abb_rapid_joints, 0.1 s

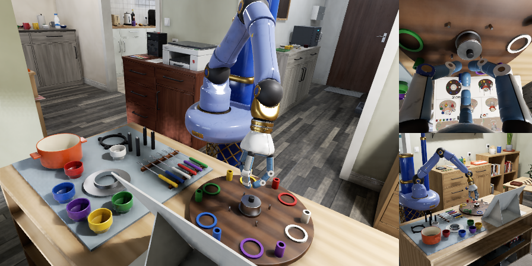R joints -61 37 -15 98 -2 31 -12, 445 395 106, 30 9 -95, 41 89 21, 13, tips 0 -16 143, 13 6 143, -11 8 143. Torso joints 462. Base. Camera 997 620 531, -72 -54 -44, -62 79 6
MoveAbsJ [-61.2,36.6,-14.9,98.4,-2.1,30.6,-11.8], vmax, fine, tool0;
g_MoveTo 13.4;
Set_thumb [0.0,-15.8,143.2];
Set_index [13.1,6.4,142.7];
Set_middle [-11.4,7.6,142.5];
Set_torso [461.7];
Set_base [0.0,0.0,0.0];

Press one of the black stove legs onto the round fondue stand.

MoveAbsJ [-56.3,30.5,-13.7,103.8,-1.4,32.7,-16.1], vmax, fine, tool0;
g_MoveTo 27.7;
Set_thumb [0.0,-22.8,146.2];
Set_index [19.1,11.4,145.7];
Set_middle [-19.4,11.6,145.5];
